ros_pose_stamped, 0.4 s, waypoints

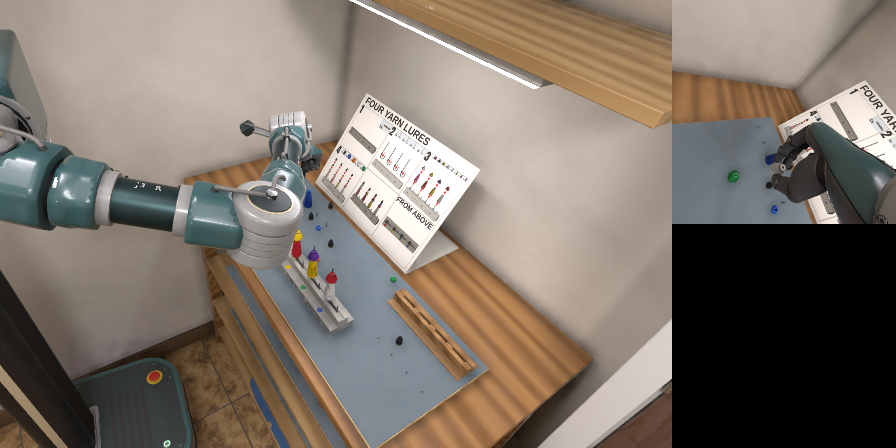R 583 85 134, 1 0 -100, 65 76 0, 13, tips 15 30 124, 24 58 126, 6 58 125, -10 41 60, -22 41 54. Camera 239 -706 750, 39 65 -66, 89 -44 10
pose: {position: {x: 0.5825, y: 0.0846, z: 0.1344}, orientation: {x: 0.347, y: 0.938, z: 0.000, w: 0.005}}
gripper: {position: 0.0129}
thumb: {thumb_x: 0.0149, thumb_y: 0.0303, thumb_z: 0.1244}
index: {index_x: 0.0240, index_y: 0.0580, index_z: 0.1259}
middle: {middle_x: 0.0062, middle_y: 0.0584, middle_z: 0.1254}
ring: {ring_x: -0.0098, ring_y: 0.0411, ring_z: 0.0602}
little: {little_x: -0.0217, little_y: 0.0405, little_z: 0.0543}

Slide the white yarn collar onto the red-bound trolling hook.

pose: {position: {x: 0.5340, y: 0.0164, z: 0.1633}, orientation: {x: 0.501, y: 0.865, z: -0.006, w: 0.003}}
gripper: {position: 0.0000}
thumb: {thumb_x: 0.0152, thumb_y: 0.0351, thumb_z: 0.1232}
index: {index_x: 0.0235, index_y: 0.0553, index_z: 0.1252}
middle: {middle_x: 0.0061, middle_y: 0.0558, middle_z: 0.1243}
ring: {ring_x: -0.0100, ring_y: 0.0410, ring_z: 0.0606}
little: {little_x: -0.0214, little_y: 0.0405, little_z: 0.0542}
